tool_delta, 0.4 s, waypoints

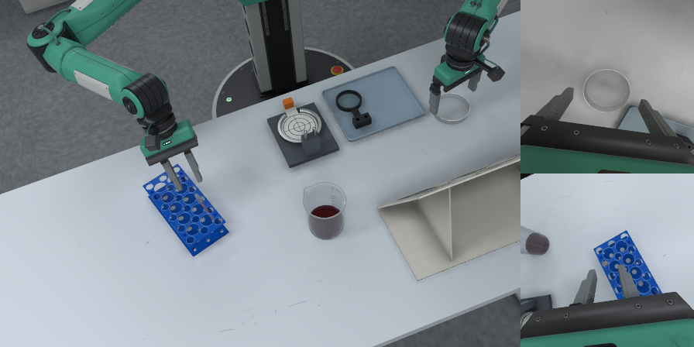R -288 1067 742, 25 88 -41, -94 13 -31, 36. L 325 1161 997, 0 100 0, -85 0 -53, 110. Camera 1962, -10 82 57, 99 12 0

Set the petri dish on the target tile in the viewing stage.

R500500500 L500498531500500500501
